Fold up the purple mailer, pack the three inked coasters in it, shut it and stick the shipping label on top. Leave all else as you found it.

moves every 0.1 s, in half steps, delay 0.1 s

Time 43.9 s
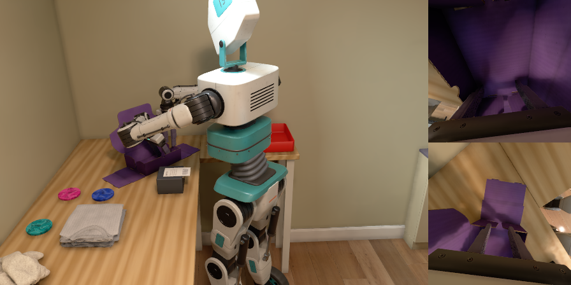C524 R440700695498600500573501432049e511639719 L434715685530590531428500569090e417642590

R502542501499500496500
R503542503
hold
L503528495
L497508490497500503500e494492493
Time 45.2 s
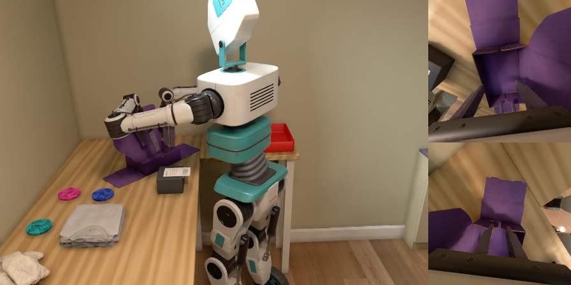C524 R439701694498600500573502432035e511640718 L418691666519596522427499568090e410628578

L435492436490468501460
L444504445489452499460
L448508451487444498460
L449510454487440498460
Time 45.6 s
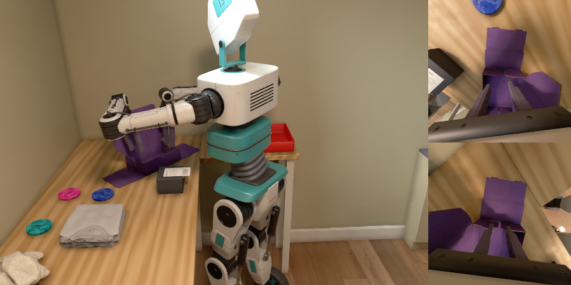C524 R439701694498600500573501432035e511640718 L405689652513597519411503545050e409623566

L447512455489436499460
L449512454489436499467
L449512454489438497500e501490477
L449510454489438497500
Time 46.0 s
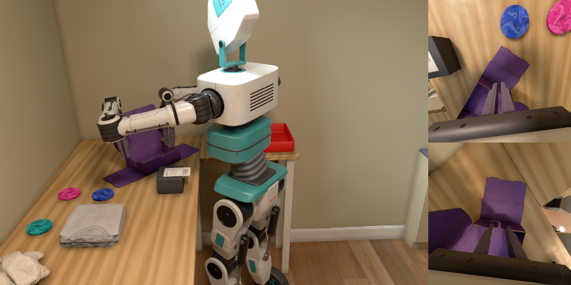C524 R439702694498600500573501432035e511640718 L395691641506599516400506498009e409623559

L449510453489438497500
L449518454487440500500
L450530456487444500500
L450558465487450500500
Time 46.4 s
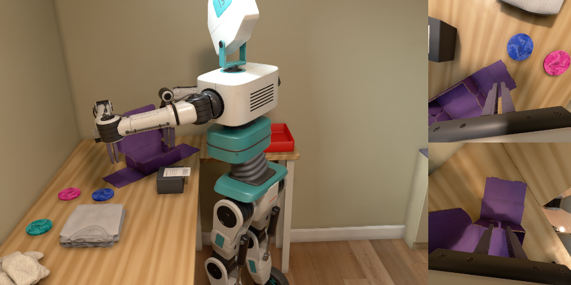C524 R439702694498600500573501432034e511640718 L384693631501600509412505453009e410622555

L452582470489456499500
L462580478491468498500
L471560486494480500500
L484534494496488501500
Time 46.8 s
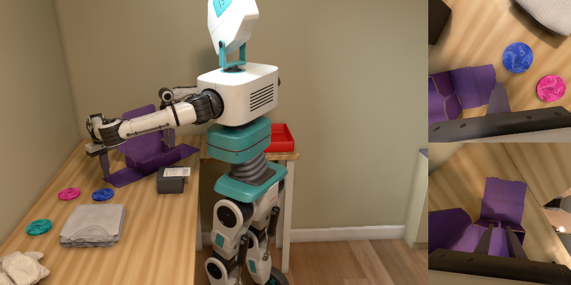C524 R439702694499600500574501432034e511640718 L375708624501600502429502430000e410627558

L492516500
hold
R502538508499502496500 L497504503498500501500
hold
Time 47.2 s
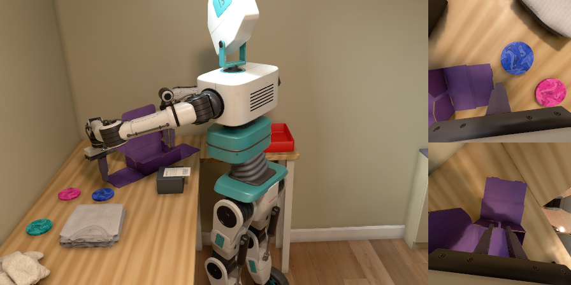C524 R439702694499600500574501432034e511640718 L374711623500600501432500427000e410628560

hold
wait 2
L495504504
L493506504
hold
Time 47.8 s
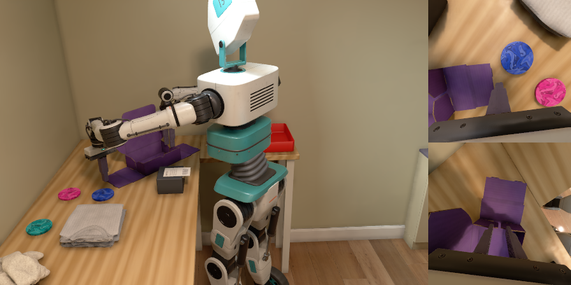C524 R439702694499600500574501432034e511640718 L374711624500600500432500427000e410628560

hold
hold
L499522504e500502506
L500538508500502500500e501508510
L500536508
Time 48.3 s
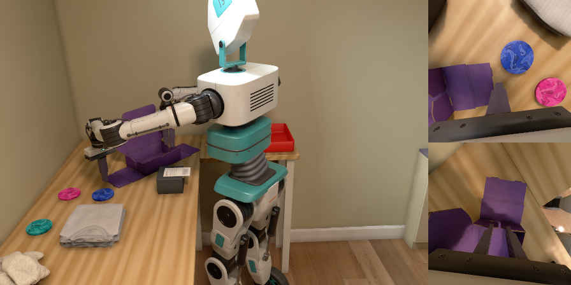C524 R439702694499600500574501432034e511640718 L374712624500600500432500427000e410629561

L500524508
L505512511
L508504514
L506496513499500498500
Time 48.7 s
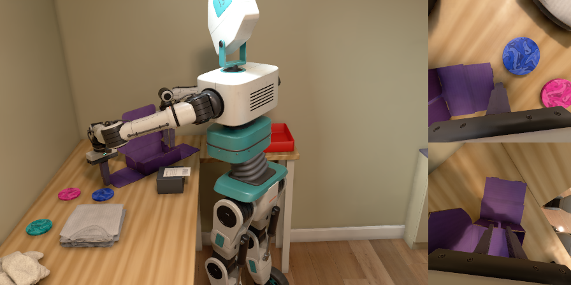C524 R439702694499600500574501432034e511640718 L375717625499600500431500427000e410630562

L503484510
L506476513505500494500
L508472514511500488500
L511470518518502482500
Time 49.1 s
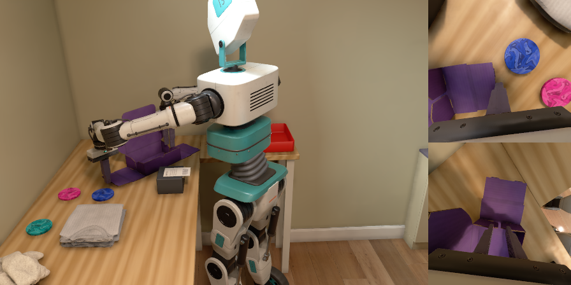C524 R439702694499600500574501432034e511640718 L375714626500600500432500427000e410629562

L514472521523502479500
L520478525526500476500
L521486529528500473500
L527500534528502473500
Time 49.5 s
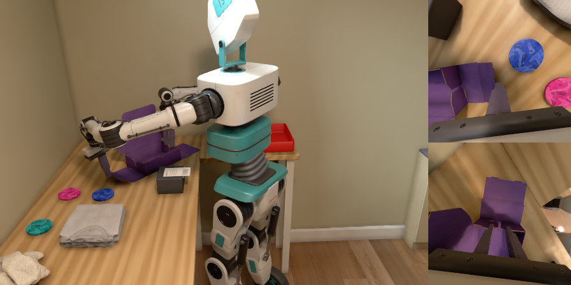C524 R439702694499600500574501432034e511640718 L377707628513598515433520429000e410629558

L530516539526502474500
L524524533519500480500
R504536507 L517522524514500485500
L513504517
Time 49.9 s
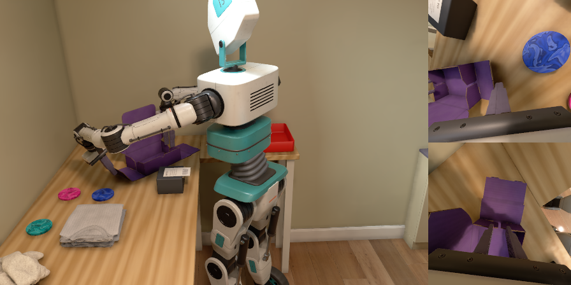C524 R439702694499600500574501432034e511640718 L383708634530590532438544435000e412633559

L511482516500500500500e496486495
L514466519490500509500
L517458524482500516524
L520460525478500519500
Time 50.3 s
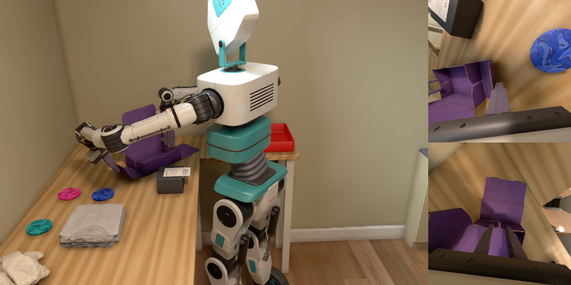C524 R439702694499600500574501432034e511640718 L386705637530590532438544435000e411631558

L517466524477500519540
L520472525477500519540
L526478532478500519540
L536490544484500515540
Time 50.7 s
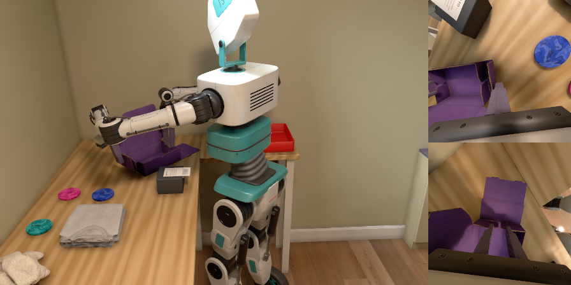C524 R439702694499600500574501432034e511640718 L390697642515597517433522429000e409626562

L542506550487502512540
L535524542
R504536507499502498506 L523536529498500499500e502506527
R504532507 L514540519e503510516
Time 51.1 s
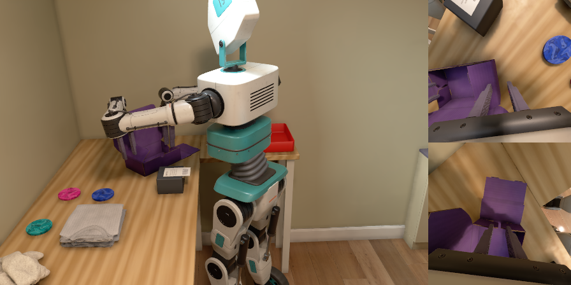C524 R439702694499600500574501432034e511640718 L399695651506600508431510428044e409625573

R504526507 L513538517
R504528505501502496500 L514538519495500504500
L511538516492500507496
L507534510490500509500
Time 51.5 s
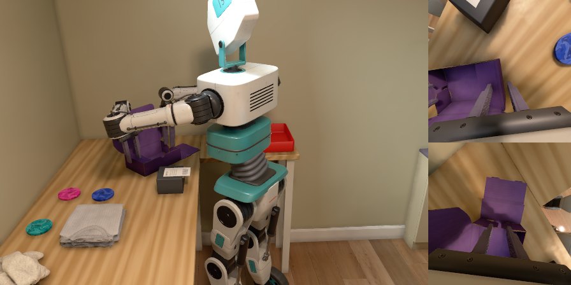C524 R439701694499600500573501432038e511640718 L402702655506600507431509428044e409627577

L499532504490500509492
L496530499493500506500
L495532497496500501495
L493534496
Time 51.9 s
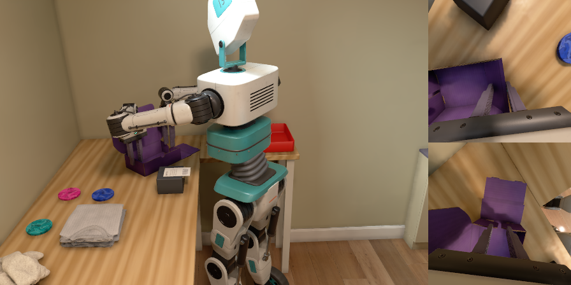C524 R439701694499600500573501432038e511640718 L404707656500600501431501427036e410628582

L495532497500500500469
L492524494
L494520493
L491518492
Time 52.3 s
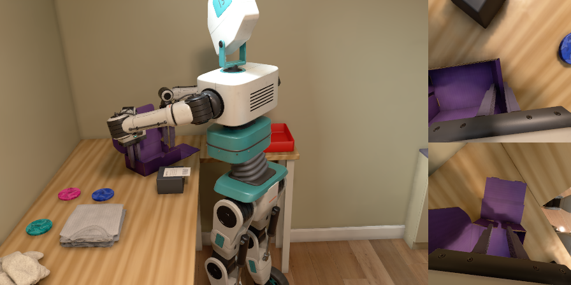C524 R439701694498600501573501432039e511640718 L402710655500600501432501427022e411630582

L489516491
hold
hold
hold
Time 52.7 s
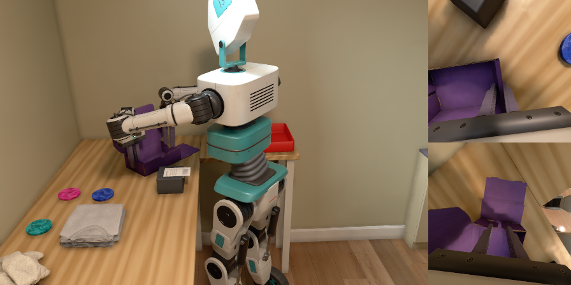C524 R439701694498600500573501432039e511640718 L402710655502600503432503427019e410630580

L491510492
L491504492
L491500492
L492496494
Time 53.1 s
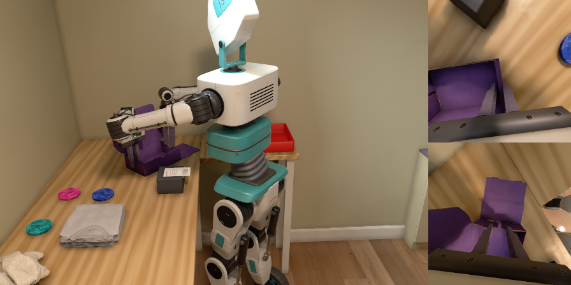C524 R439701694498600500573501432038e511640718 L402710655502600502432503427017e410630580

hold
hold
hold
hold
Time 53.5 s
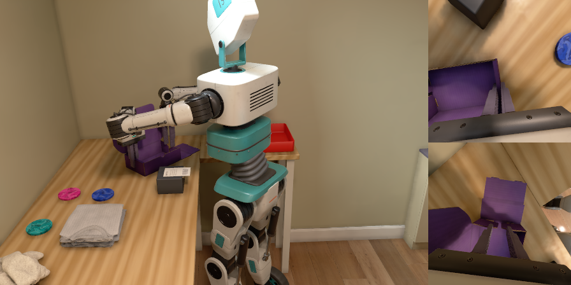C524 R439701694498600500573501432039e511640718 L401710654499600500432500427009e410629581

R509498502497514503500e517500514 L498500501499502498505
R513472494493526512496e533500528
R505460482492536521500e539506528
R498464473491544528500
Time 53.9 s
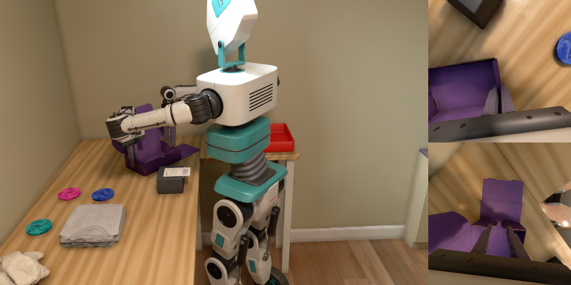C524 R440698693494600499566503425040e514640721 L401710654500600500431500428009e410629581

R492478467490548530500
R490490465488550531496 L498502501
R489494464488550531500
R489494464488552531496
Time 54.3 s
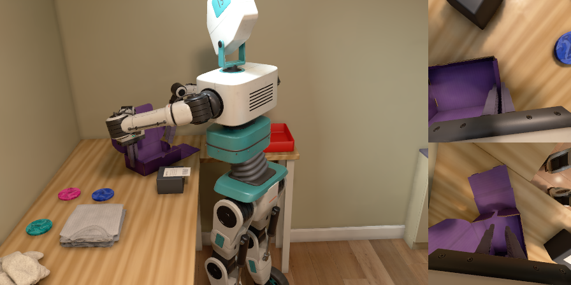C524 R439693687471596498535508407031e523645724 L401709654500600499431500428009e410629581

R487494464489552532500
R487494464491552532496
R489494464491550532500
R489494464491550532496
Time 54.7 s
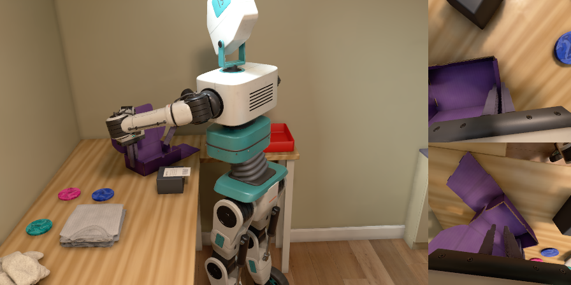C524 R437691679450586506495504400023e527654720 L401710654500600499431500428009e410629581

R485496463490548530500
R477496459491544528496
R458502441494532521500
R439510426496522514496e440514417
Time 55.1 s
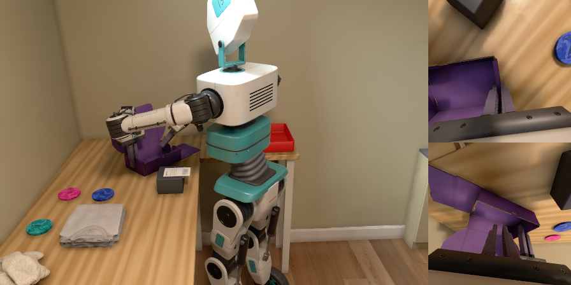C524 R433690670436574521460492409015e524665708 L401710654500600499431500428009e410629581

R428514419497516511500e435502413
R426512418498512509497e438496410
R435512427498510507500e451492417
R448512444498508507497e464490433
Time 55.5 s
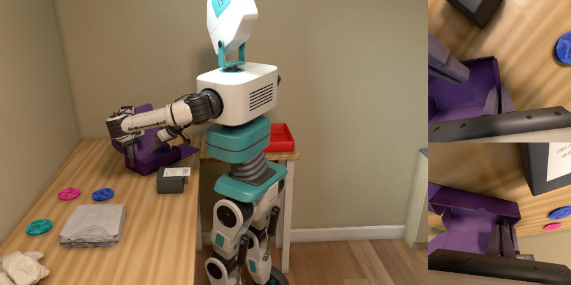C524 R419692653434569529449486415005e510666689 L401710654500600500431500428009e410629581

R470522469
R489532491
R498538501 L500506500
R502540501 L502512499
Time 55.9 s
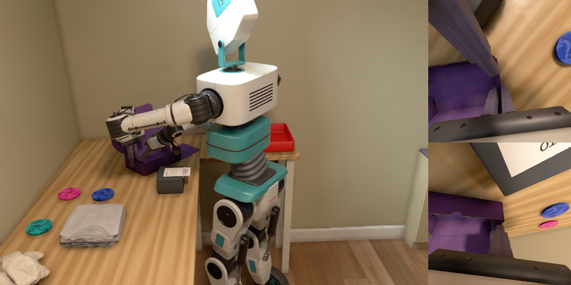C524 R411696645433567531446483418000e506665679 L401710654500600500431500428009e410629581

R504552501 L502518499
R503564503 L502524499
R504566505 L502526499
L502524499499500498515
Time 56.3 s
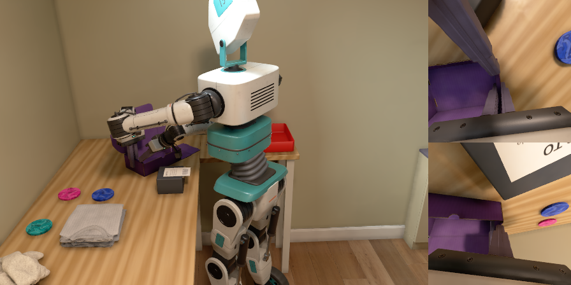C524 R411697645429563531447481417000e508667679 L401710654499600500431499428009e411630581

L502512499
L502500499
L502498499
R509562510
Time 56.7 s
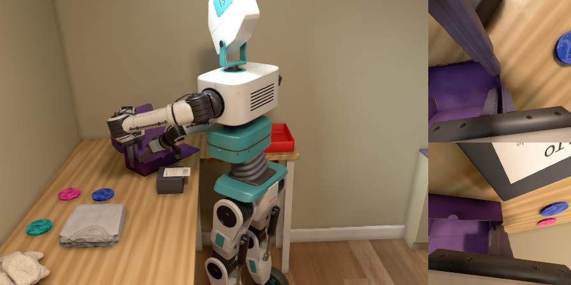C524 R410697644428562531448480417000e508667679 L401710654500600500431500428022e411630581

R509548510
R509528510
R507504508e489488505
R504480507
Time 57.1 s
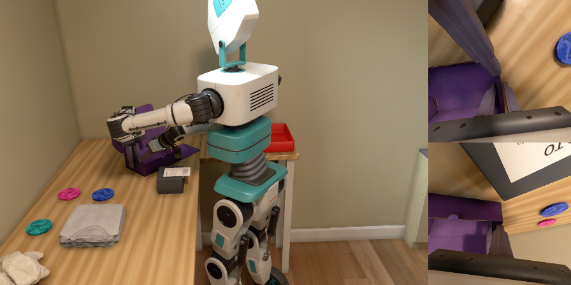C524 R411697645429564531447481417000e508667679 L401710654500600500431500428024e410630581

R501474504
hold
R500498500
hold
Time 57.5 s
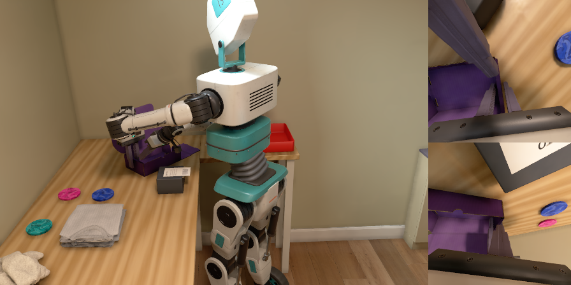C524 R412694645432567530446483417000e506665680 L401709654500600500431500428024e410630581

hold
hold
R500500500 L502500499
R502498499 L503498497
hold
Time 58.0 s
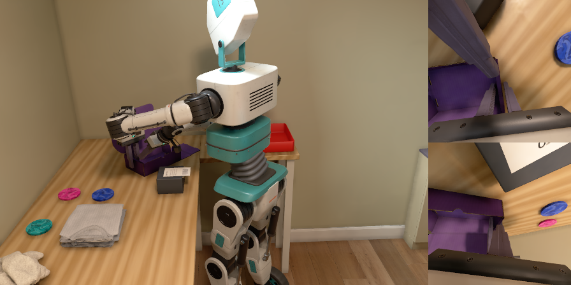C524 R411693645433567530446483417000e506665680 L401709654500600500431500428024e410629581

hold
hold
R517498516498500501500 L499478502
R537494535496498499500 L497454505e494474502
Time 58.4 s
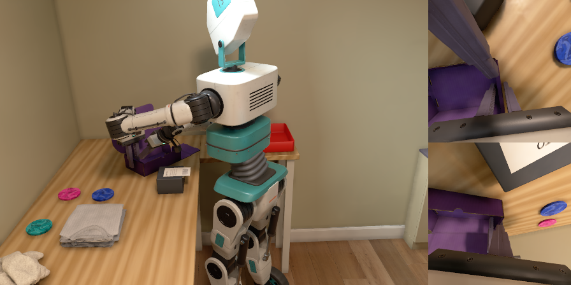C524 R412693646432567530446483417000e506665680 L401709653500600500431500428024e410629580

R561490559494496500500 L497434505e493466498
R576490574491496498500 L498430501500500500476e493466498
R577494586488500489500 L499454498
R573498593487504477500e552494572 L503484503501500498500
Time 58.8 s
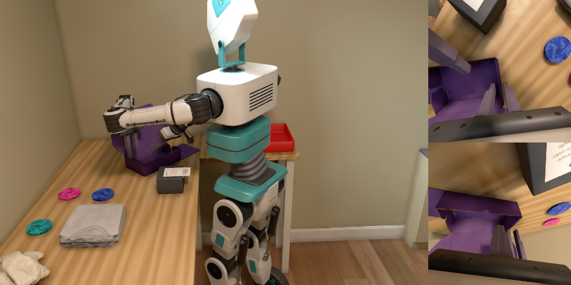C524 R426691659433570524448479417000e516669694 L401695654500600500431500428023e409623580

R569502599486506467500e540484565 L519498523508500491500
R566506604485508463500e531480557 L538504543514502485500
R566508604484508461500e530478552 L537540541515502487500
R565506602484508459500e526474547 L527578528512502490500
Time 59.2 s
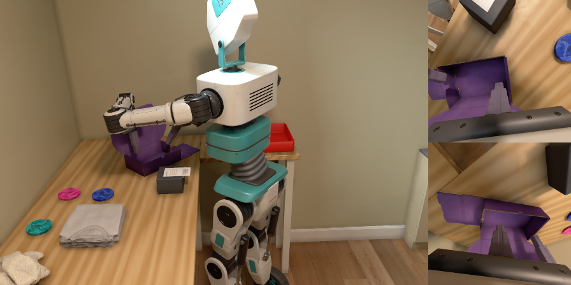C524 R441691681452586518440483422000e526666708 L406695660507599507431510429000e409623580

R565506602484508459500e523456558 L517592514508500491500
R565510600484508461500e528434575 L510582507505500494500
R562524597486506467500e536430573 L506556505504500499500
R557540589487504470500e539456549 L502532501
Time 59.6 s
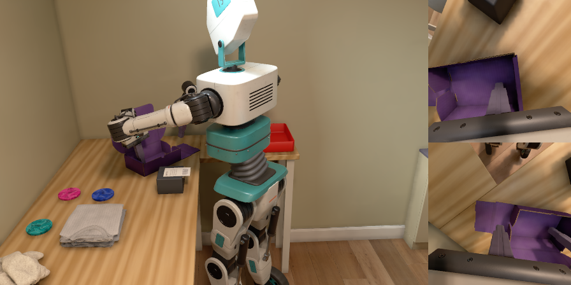C524 R455693703480598509432493427000e533656721 L410713663512599512431517429000e411633582

R553560580489502476500e538486524 L500522500
R546572570492502481500 L498520499
R537566556496502487500 L498516501
R524546539497500490500
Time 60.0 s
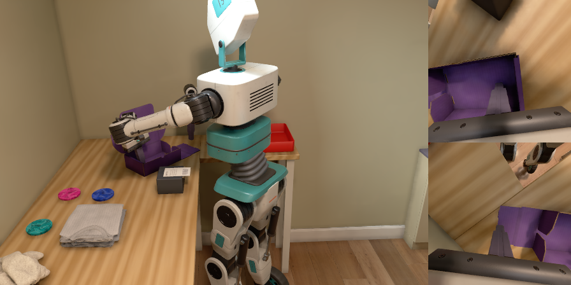C524 R466706720497600501430498428000e541651729 L410716663512598513431518430000e412635582

R511526522
R502510508499500498500
hold
R498502501
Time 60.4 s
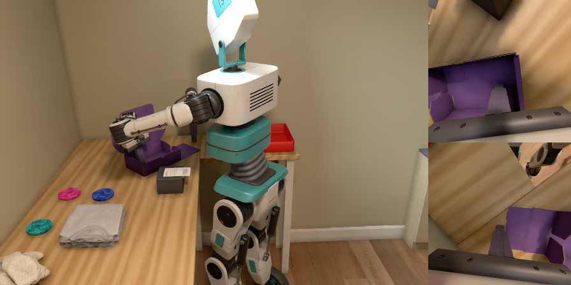C524 R469711724500600500430500428000e543652729 L410716663512598513431517430000e412635582

hold
hold
R498500501 L498516501
hold
hold
R496500501
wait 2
R499502502
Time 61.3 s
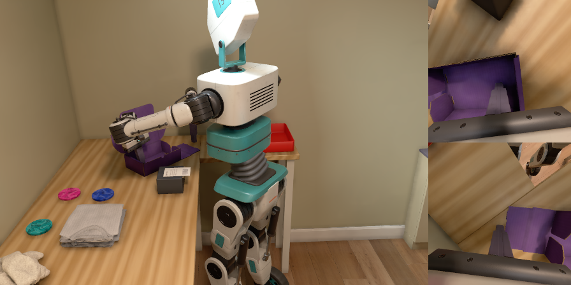C524 R469711724500600500430500428000e543652729 L410716663512598513431517430000e412635582

hold
R496512501
R494528500500498500500
R493534498
R493526498
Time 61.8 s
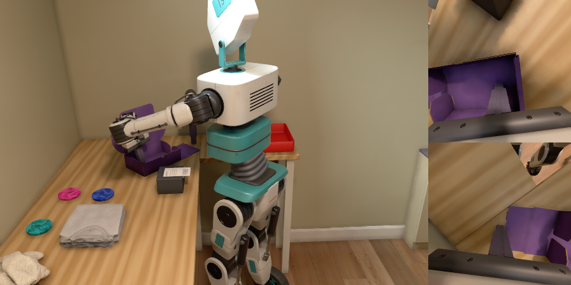C524 R468714723500600500431500428000e543653728 L410716663512598513431517430000e412635582

R492516494
R489506491
R486498489
R490488493
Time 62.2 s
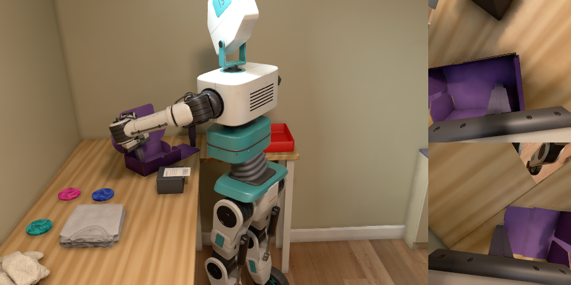C524 R467717722500600500431500428000e542654727 L410716663512598513431517430000e412635582

R490476493497500503500 L500516500
R489470491492498507500
R486468487485498513500
R483468484481500520500
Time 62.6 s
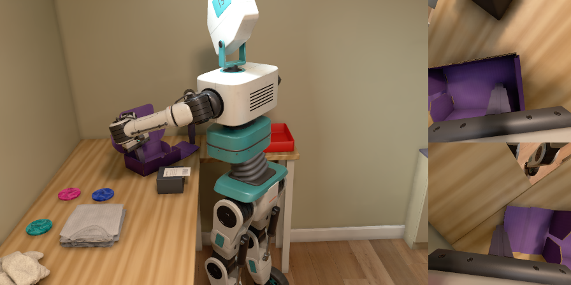C524 R466712722498600497431497428000e541653727 L410716663512599513431517430000e412635582

R479472479476500524500
R477478478472500527500
R473490472472500527500
R468506468472498525500
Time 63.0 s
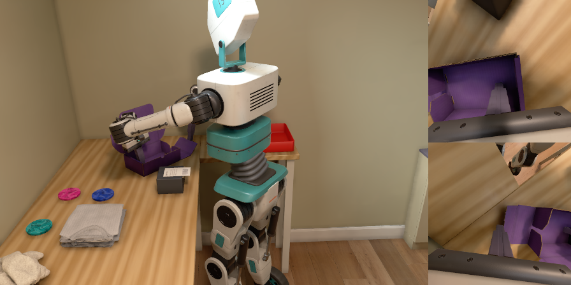C524 R463706719481596481433473431000e548653729 L409716663511599513431517429000e412635582

R470518469477498521500 L502516499
R476522476482500518500
R482512482489500512500
R486490487497500503500
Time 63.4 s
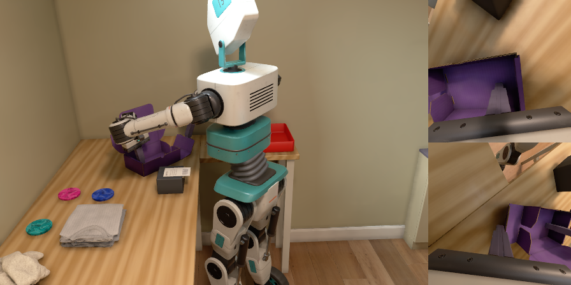C524 R458709713468588466439453436000e553658726 L409716663512599513431517430000e412635582

R484470488505500494500
R480460483513500488500
R477456480520500482524
R480460481523500479500
